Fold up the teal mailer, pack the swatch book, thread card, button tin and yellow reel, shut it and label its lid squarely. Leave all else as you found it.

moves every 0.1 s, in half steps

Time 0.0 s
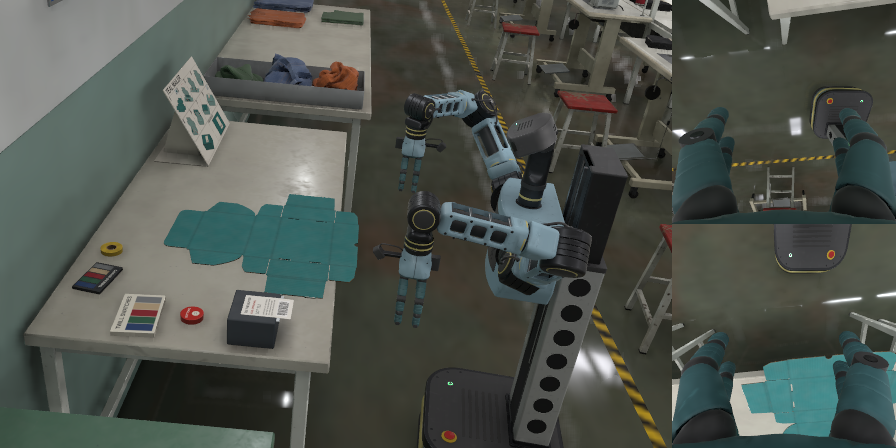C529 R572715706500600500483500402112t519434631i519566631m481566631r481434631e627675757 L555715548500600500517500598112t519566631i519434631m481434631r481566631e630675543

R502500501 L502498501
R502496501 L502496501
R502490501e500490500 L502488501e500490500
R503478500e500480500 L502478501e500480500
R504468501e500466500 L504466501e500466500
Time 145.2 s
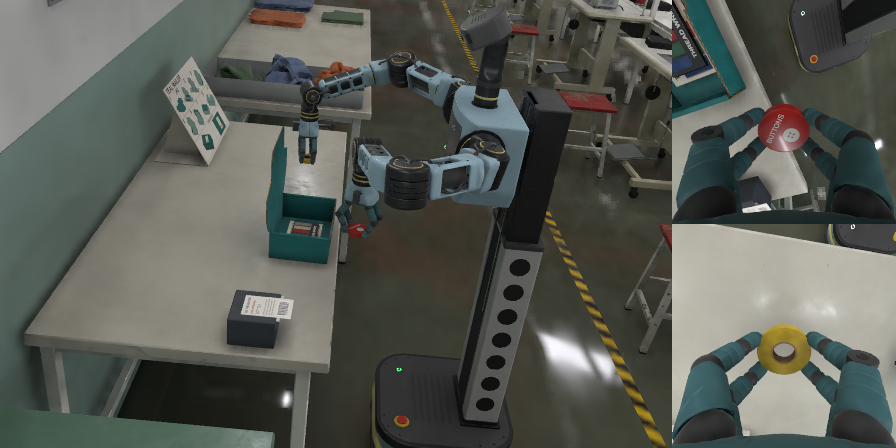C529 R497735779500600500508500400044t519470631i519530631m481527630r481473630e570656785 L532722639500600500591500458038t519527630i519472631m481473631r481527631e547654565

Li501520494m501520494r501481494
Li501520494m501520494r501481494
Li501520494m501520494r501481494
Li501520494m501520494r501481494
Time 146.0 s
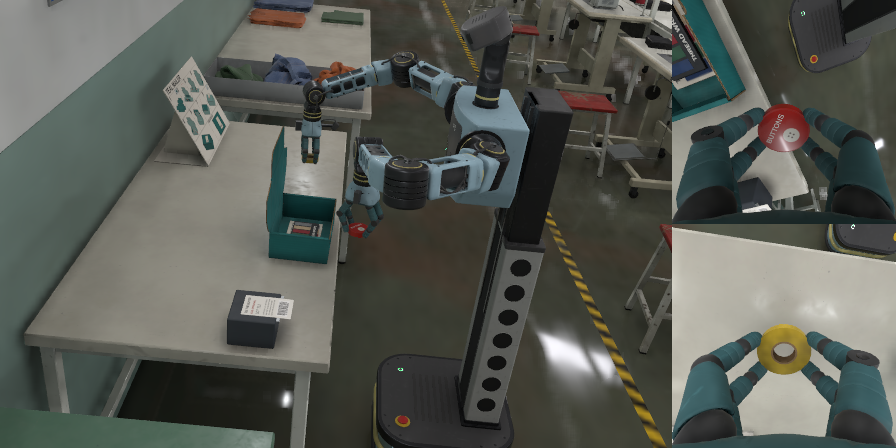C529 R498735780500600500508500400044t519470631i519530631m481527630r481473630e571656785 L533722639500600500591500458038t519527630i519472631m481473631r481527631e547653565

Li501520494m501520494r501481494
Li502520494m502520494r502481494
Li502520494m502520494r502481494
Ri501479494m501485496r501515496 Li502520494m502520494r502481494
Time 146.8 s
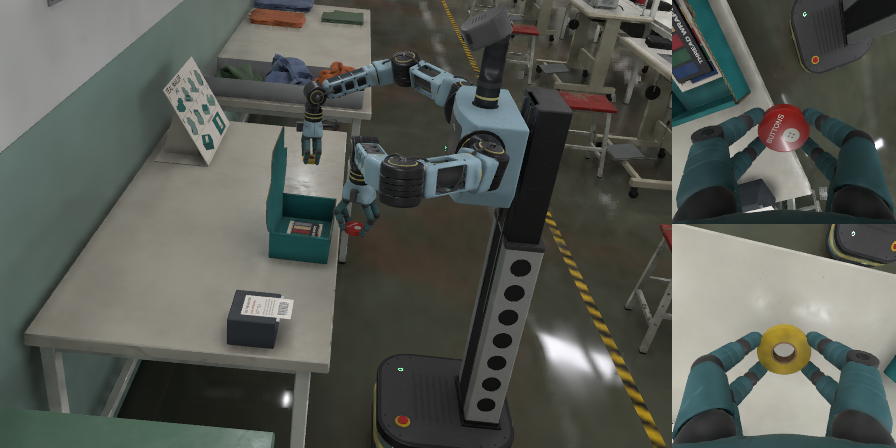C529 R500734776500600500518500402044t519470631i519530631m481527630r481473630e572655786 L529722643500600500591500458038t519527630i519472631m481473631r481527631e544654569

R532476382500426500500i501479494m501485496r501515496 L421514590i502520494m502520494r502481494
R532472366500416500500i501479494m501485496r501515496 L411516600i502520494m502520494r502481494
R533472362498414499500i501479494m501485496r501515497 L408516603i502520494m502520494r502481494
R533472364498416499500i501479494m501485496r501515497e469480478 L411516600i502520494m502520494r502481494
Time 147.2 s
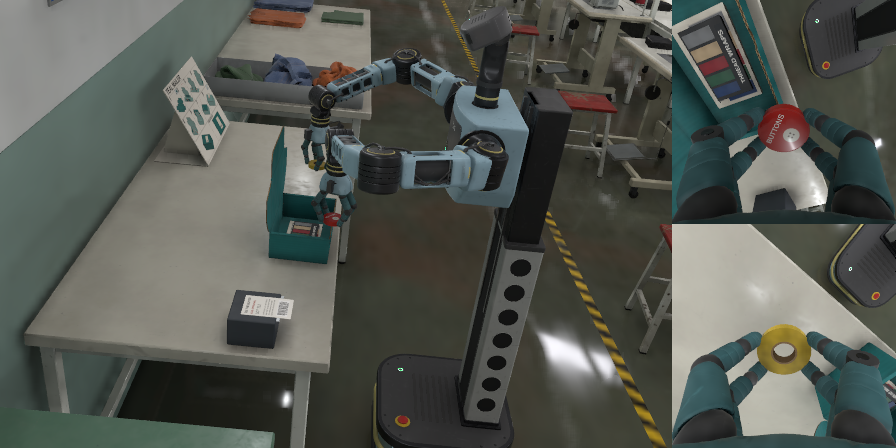C529 R505730754499600501561501420044t519470631i519530631m481527630r481473630e572653786 L514725659501600499591499458038t519527630i519473631m481473631r481527631e534656587

R531474373498420499500i501479494m501485496r501515496 L420514592i502520494m502520494r502481494
R528480396498434499500i501479494m501485496r501515496 L434512575i502520494m502520494r502481494
R520484421498450499500i501479494m501485496r501515496 L452508556502502504500i502520494m502520494r502481494
R514490452498472499500i501479494m502485496r502515496 L472504531i502520494m502520494r502481494
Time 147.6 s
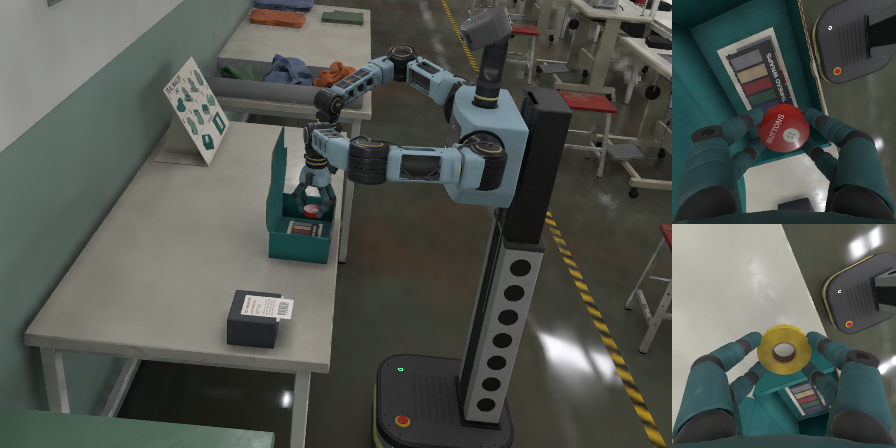C529 R509726735500600500588500452044t519470631i519530631m481527630r481473631e567650782 L502728674501600499590499457038t519527630i519473631m481473631r481527631e531659604

Ri502479494m502485496r502515496 Li502520494m502520494r502481494
R504498493500496500500i502479494m502485496r502515496 Li502520494m502520494r502481494
R503498497i502479494m502485496r502515496 Li502520494m502520494r502481494
Ri502479494m502485496r502515496 Li502520494m502520494r502481494
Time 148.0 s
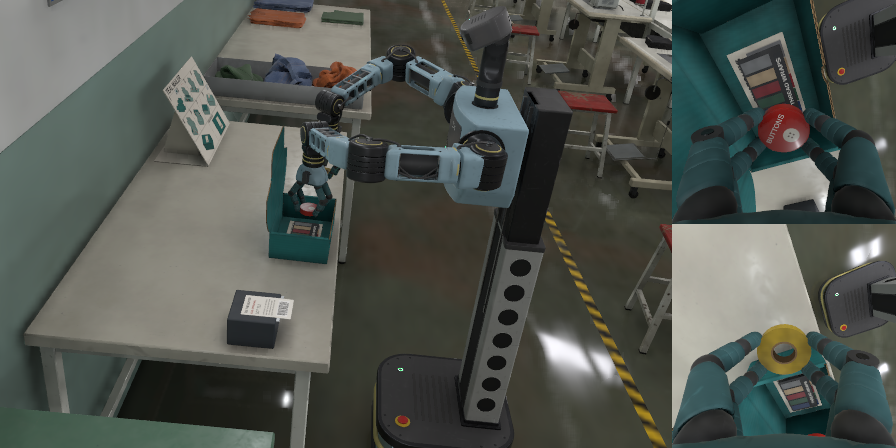C529 R510725733500600500590500457044t519470631i519530631m481527630r481473631e566650781 L500728675500600500590500457038t519527630i519473631m481473631r481527631e531659606

Ri502479494m502485496r502515496 L501504498i502520494m502520494r502481494
Ri502479494m502485496r502515496 L493524499i502520494m502520494r502481494
Ri502479494m502485496r502515496 L487548500i502520494m502520494r502481494
Ri502479494m502485496r502515496 L484572500i502520494m502520494r502481494
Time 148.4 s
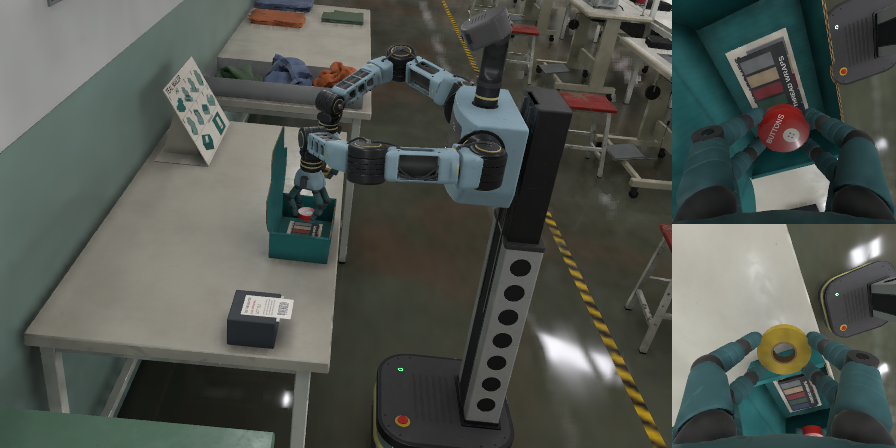C529 R510725733500600500590500457044t519470631i519530631m481527630r481473631e566650781 L498733676500600500590500457038t519527630i519473631m481473631r481527631e531661607

Ri502479494m502485496r502515496 L486584501i502520494m502520494r502481494
Ri502479494m502485496r502515496 L491580498i502520494m502520494r502481494
Ri502479494m502485496r502515496 L497566497i502520494m502520494r502481494
Ri502479494m502485496r502515496 L500546497i502520494m502520494r502481494
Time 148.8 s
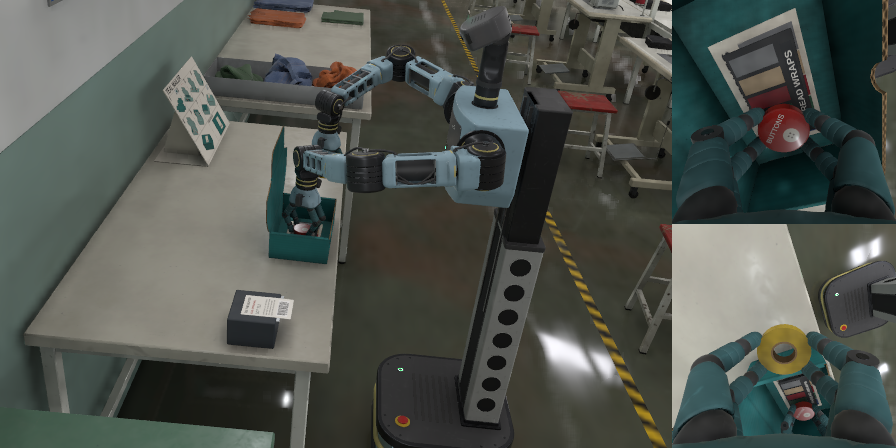C529 R510726733500600500590500457044t519470631i519530631m481527630r481473631e566650781 L496747676500600500590500457038t519527630i519473631m481473631r481527631e531669611

Ri502479494m502485496r502515496 L503530497t500492498i501514496m501514496r501487496
Ri502479494m502485496r502515496 Lt500498499i500504499m500504499r500496499
Ri502479494m502485496r502515496 Lt500501500i500499500m500499500r500501500
Ri502479494m502485496r502515496 L501500498t500503500i500497500m500497500r500503500
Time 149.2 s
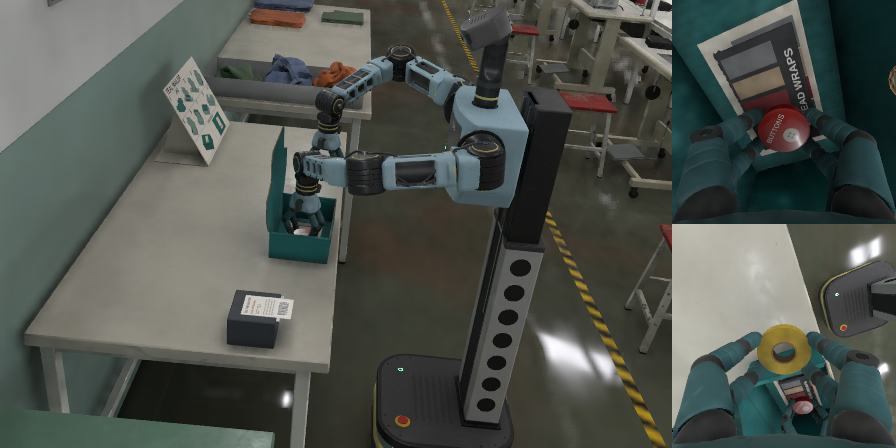C529 R510725733500600500590500457044t519470631i519530631m481527630r481473631e566650781 L496750676500600500590500457042t519528630i519471631m481471631r481528631e531671611

Ri502479494m502485496r502515496 Lt500505500i500495500m500495500r500506500
Ri502479494m502485496r502515496 Lt500506500i500494500m500494500r500507500
Ri502479494m502485496r502515496
Ri502479494m502485496r502515496 Li500498500m500497500r500503500
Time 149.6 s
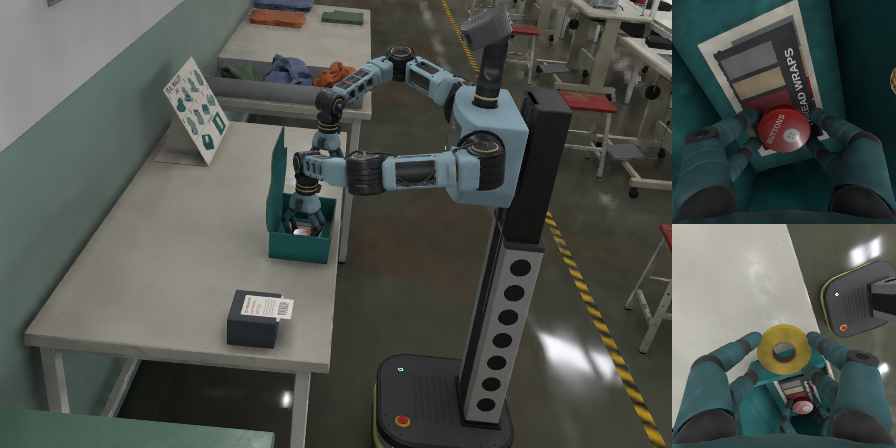C529 R510726733500600500590500457044t519470631i519530631m481527630r481473631e566650781 L496750676500600500590500457053t519535630i519466631m481465631r481535631e531671611

Ri502479494m502485496r502515496 Lm500499500r500501500
Ri502479494m502485496r502515496
Ri502479494m502485496r502515496 L503490497
Ri502479493m502485496r502515495 L504460498
Ri502479493m502485496r502515495 L507424498
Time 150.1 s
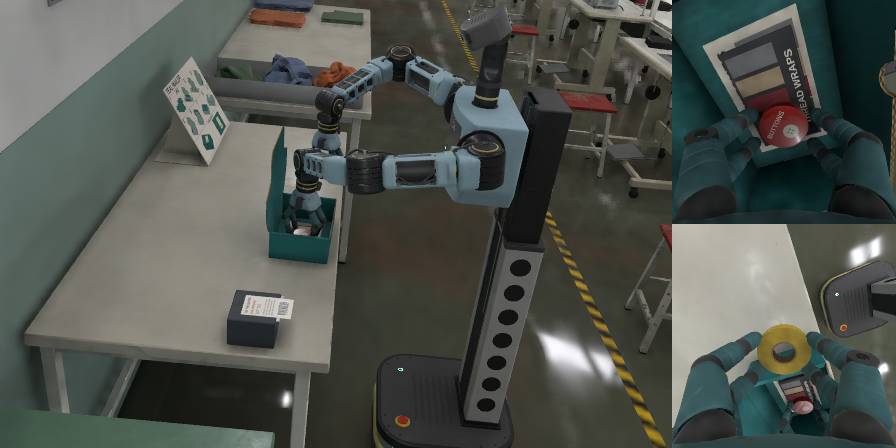C529 R510726733500600500590500457044t519470631i519530631m481527630r481473631e566650781 L496748676500600500590500457053t519535630i519466631m481465631r481535631e531670611

Ri502479494m502485496r502515496 L519392495
R502498491i502479494m502485496r502515496e497498497 L530382483e498434462
R495500468i502479494m502485496r502515496e478500482 L530402450
R489502437i502479494m502485496r502515496e458498463 L524436411
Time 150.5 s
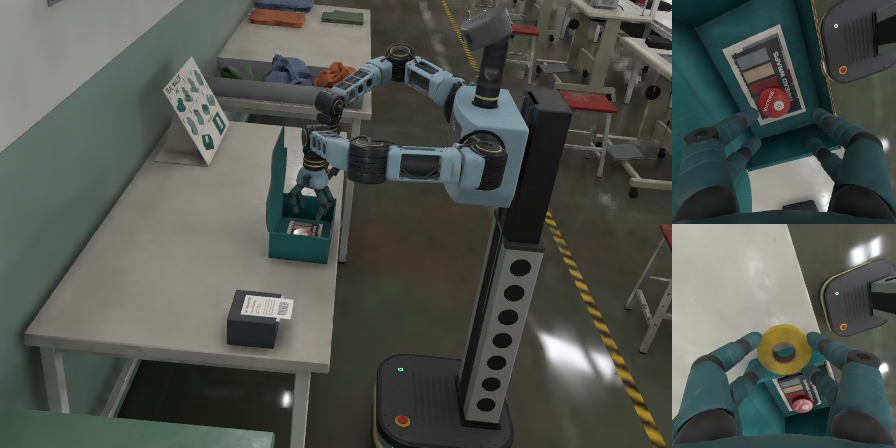C529 R510726730500600500590500457044t519470631i519530631m481527630r481473631e565650780 L501728671499600500590501457053t519535630i519466631m481465631r481535631e531659604

R482504402i502479494m502485496r502515496e437494438 L511468375
R476506377i502479494m502485496r502515496 L502488355500498497500
R473506365i502479494m502485496r502515496 L500494351500494497500
R473508365i502479494m502485496r502515496 L506488360498488499500t500495500i500505500m500505500r500495500
